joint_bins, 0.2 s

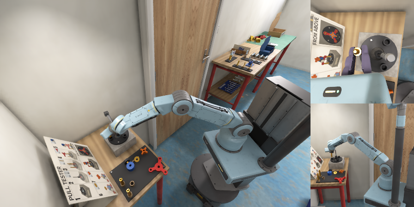R joints 8 56 2 63 135 -39 88, 815 -181 180, 52 -51 -69, -70 -71 0, 15. Torso joints 475. Base. Camera 625 420 870, -14 -74 -66, -98 20 -2

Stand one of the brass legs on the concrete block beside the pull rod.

126 129 125 128 127 128 131 1 128 128 128 128
